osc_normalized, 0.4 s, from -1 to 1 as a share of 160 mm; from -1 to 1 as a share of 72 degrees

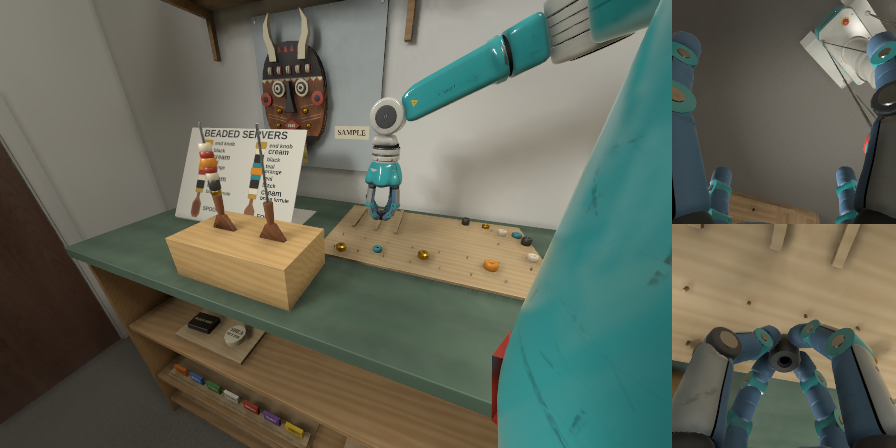R 389 -522 886, -1 0 -100, -98 19 1, 14, tips 0 -13 124, 13 0 124, 0 15 124, -15 0 123. L 454 161 1274, 0 0 -100, 0 -100 0, 126, tips 0 73 123, 73 0 123, 0 -73 123, -73 0 123. Base. Head -49 26. Camera 137 -69 1102, 59 -68 -44, -75 -66 0

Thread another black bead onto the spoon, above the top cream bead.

[0.312, 0.283, 0.370, -0.001, -0.001, 0.037, 0.99, 0.000, 0.000, 0.000, 0.000, 0.000, 0.000, 0.000, 0.000, 0.000, 0.000, 0.000, 0.000, 0.000, 0.000, 0.000, 0.000, 0.000, 0.000, -1.00, 0.000, 0.000, 0.000, 0.000, 0.000, 0.000, 0.000, 0.000, 0.000, 0.000, 0.000, 0.000, 0.000, 0.000, 0.000, 0.000, 0.000]
